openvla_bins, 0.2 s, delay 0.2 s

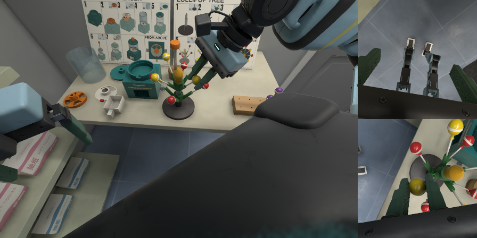R 46 -105 380, -47 46 75, -51 -84 19, 25. L -225 62 242, 0 57 82, 84 -44 31, 110. Base. Camera 455, 0 -57 -82

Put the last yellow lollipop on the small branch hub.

127 128 129 128 128 128 46 128 128 128 128 128 128 255 128 128 128
